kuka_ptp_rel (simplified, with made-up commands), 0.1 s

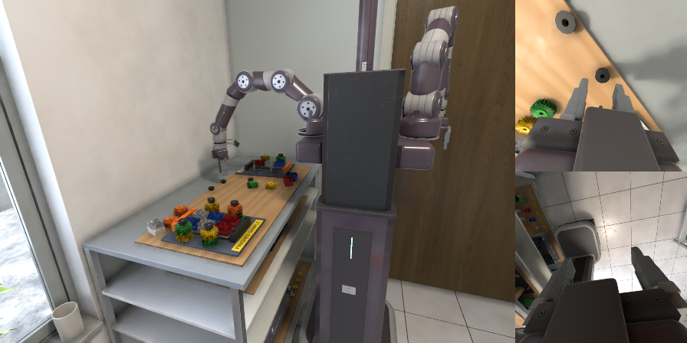R joints 20 6 28 125 0 20 -20, 306 -276 191, 0 0 -100, 0 -100 0, 94. L joints 86 48 26 71 0 34 45, 97 647 71, 0 -1 -100, 75 66 -1, 42. Torso joints 784. Base. Camera -1042 -30 494, 87 37 -31, 38 -92 -5

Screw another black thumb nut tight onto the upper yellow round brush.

R: PTP_REL {A1 -0.08, A2 -0.03, A3 0.00, A4 0.03, A5 -0.05, A6 0.00, A7 0.12}
L: PTP_REL {A1 0.08, A2 0.04, A3 0.02, A4 0.00, A5 0.00, A6 -0.04, A7 -0.08}
